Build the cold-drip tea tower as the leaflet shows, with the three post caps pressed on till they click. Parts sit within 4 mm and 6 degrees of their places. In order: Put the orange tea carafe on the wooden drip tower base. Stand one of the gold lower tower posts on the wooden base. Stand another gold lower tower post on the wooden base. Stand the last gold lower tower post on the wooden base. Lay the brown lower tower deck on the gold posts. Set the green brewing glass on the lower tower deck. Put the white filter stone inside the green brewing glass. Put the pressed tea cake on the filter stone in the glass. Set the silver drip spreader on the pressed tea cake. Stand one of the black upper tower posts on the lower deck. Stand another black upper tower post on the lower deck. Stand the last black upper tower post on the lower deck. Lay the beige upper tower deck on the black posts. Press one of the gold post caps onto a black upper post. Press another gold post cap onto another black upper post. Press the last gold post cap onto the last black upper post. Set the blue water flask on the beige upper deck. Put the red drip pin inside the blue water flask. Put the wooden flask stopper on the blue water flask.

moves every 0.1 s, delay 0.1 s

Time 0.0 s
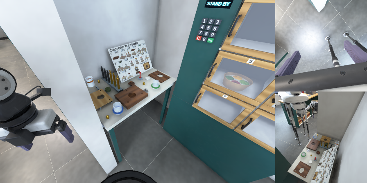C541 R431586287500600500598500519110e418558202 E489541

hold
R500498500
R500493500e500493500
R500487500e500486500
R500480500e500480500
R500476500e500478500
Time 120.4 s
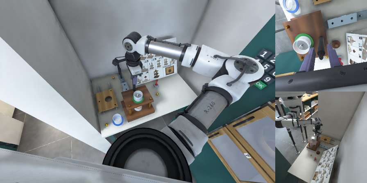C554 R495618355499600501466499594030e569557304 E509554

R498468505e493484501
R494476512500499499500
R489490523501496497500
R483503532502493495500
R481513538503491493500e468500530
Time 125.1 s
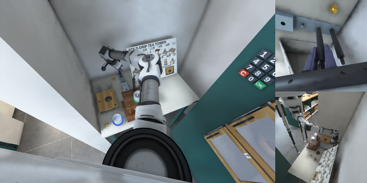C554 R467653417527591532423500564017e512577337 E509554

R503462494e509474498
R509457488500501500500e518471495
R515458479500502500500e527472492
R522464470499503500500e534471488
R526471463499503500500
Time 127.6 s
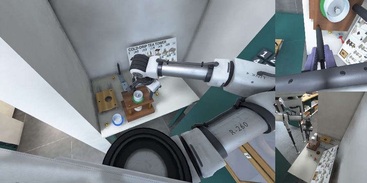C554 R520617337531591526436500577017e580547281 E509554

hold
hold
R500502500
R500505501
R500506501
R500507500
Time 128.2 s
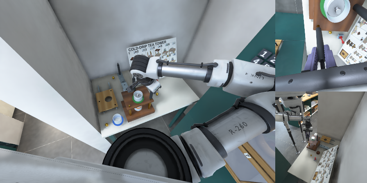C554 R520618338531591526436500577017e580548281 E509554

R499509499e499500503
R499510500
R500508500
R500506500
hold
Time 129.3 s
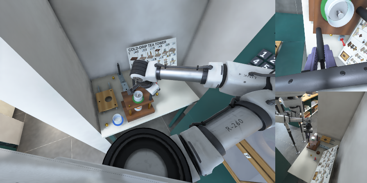C554 R520623338532591525436501577024e579549283 E509554

hold
hold
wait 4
R500497500
R500493500
R500487500
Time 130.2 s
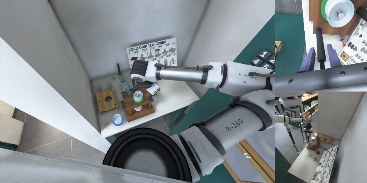C554 R520623338531592525436501577030e579549283 E509554

R501483500
R501478500
R500474500
R500472500e498486491
R500474501500500500503
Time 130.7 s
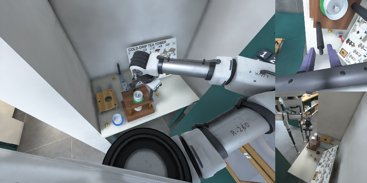C554 R520613338531592525436501577030e579545280 E509554

R495480508
R489488517500499500500e494505520
R481500529501497499500e489516537
R475510538501494499500
R471515543502491498500
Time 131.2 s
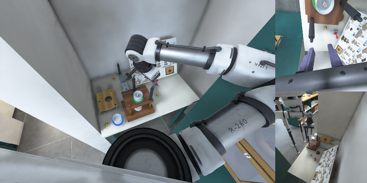C554 R516604345531591526435500576033e576545286 E509554

R470515545503489498500
R469516545503488498500
R469516546503488498500
R469515546503488498500e473509532
R469515546503488499500e473509529
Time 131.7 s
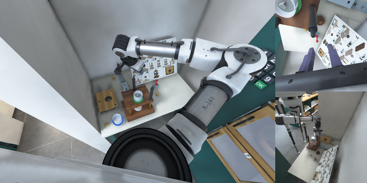C554 R501612368529589535422501562033e563550308 E509554

R469515545504488499500e474511526
R469516545504487499500e473515525
R469516546504487499500e473516523
R469516546504488499500e471515522
R469515546504488499500e471516520
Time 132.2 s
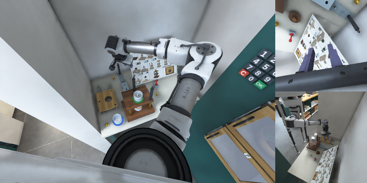C554 R485621393523586545410501543033e548557322 E509554

R469515546503488499500e470515518
R469516545503488500500e469517517
R469515545504488500500e467517516
R471517543503490500500e466518514
R474517538503494500500
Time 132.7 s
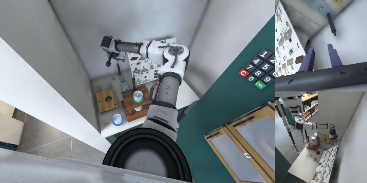C554 R469629417514584553403501524033e531566332 E509554

R482517526502497500500
R491514514
R498508506
R500503501
hold
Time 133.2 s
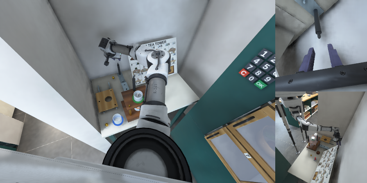C554 R462636429511582556402501518033e519573336 E509554

R500500500
hold
R500505500
R500511500
R500519501
R500524501
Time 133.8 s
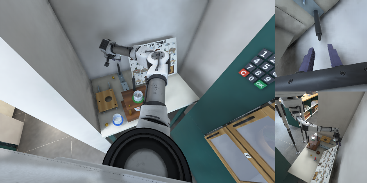C554 R462638429511582556402501518033e520574336 E509554

R500529500
R500529500e495513501
R500526500e496510500
R500520500
R500515500500500501500
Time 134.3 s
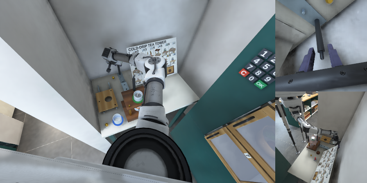C554 R462652429511582556402501518033e518581336 E509554

R500509500
R500504500
R500501500
hold
R500500500500500500467
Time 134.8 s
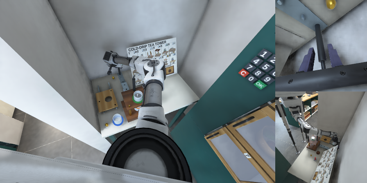C554 R462657429511582556402501518033e517584336 E509554

hold
hold
hold
hold
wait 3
R500496500
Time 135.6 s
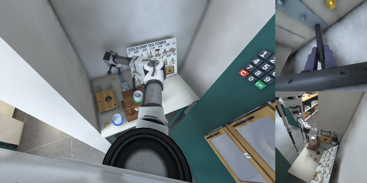C554 R462657429511582556402501518017e517584336 E509554

R500492500
R500485500
R500480498
R503475489
R506474478500501500500
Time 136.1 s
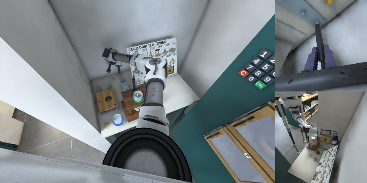C554 R462650428511582556402501518017e518581336 E509554

R510474465500506500500
R513477454500510500500e524476493
R515479449500513500500
R516480448499514499500
R516479448499515499500
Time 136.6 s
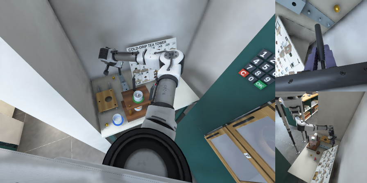C554 R467638407518582555405500532017e531570333 E509554

R515480448499515500500e515484492
R515479448499515500500e513483492
R516479448499516499500e512483492
R516479447500516499500
R515480447500515500500e510485492
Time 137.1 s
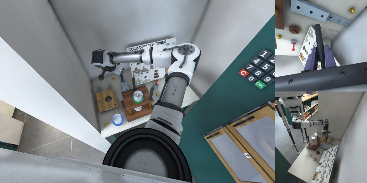C554 R475627379532582547417500556017e540562328 E509554

R515480448499515500500e504473491
R515480448499516499500e503470491
R515479447499516499500e504480492
R515479447499515500500e505484491
R515481447499515500500e503471487
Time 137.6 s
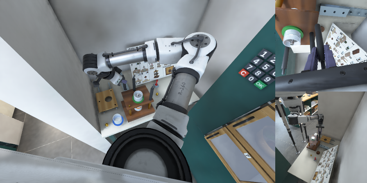C554 R482616351543583537436499576017e543551323 E509554

R515485447499514499500e501470487
R513494452499511499500e502483491
R511504461499507500500
R507512476
R502514488
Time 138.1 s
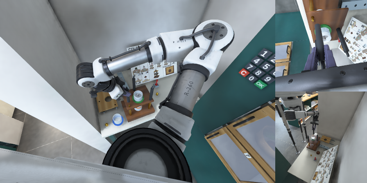C554 R488612327549583528451500587017e545541318 E509554

R500510496
R500504499500500500500
hold
hold
R500502500
R500505500
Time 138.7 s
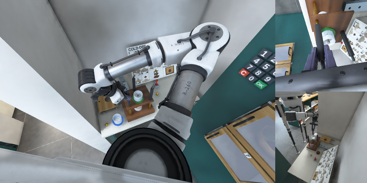C554 R488616325549583528451500587017e545543319 E509554

R500507500
R500507500
R500508500
R500510500
R500509500
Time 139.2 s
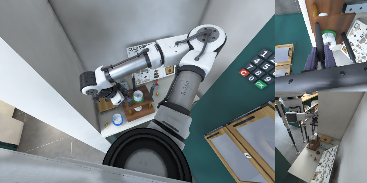C554 R488619325549583527451500587017e544545320 E509554

R499505500
R499502500
hold
R500500500
hold
R500500500500500500515
R500500500500500500513
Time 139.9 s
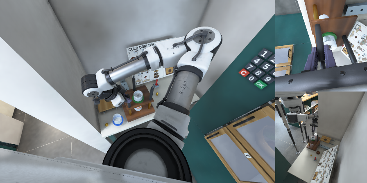C554 R488622326549583528451500587017e544546321 E509554

hold
hold
hold
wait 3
R500497500
R500493500
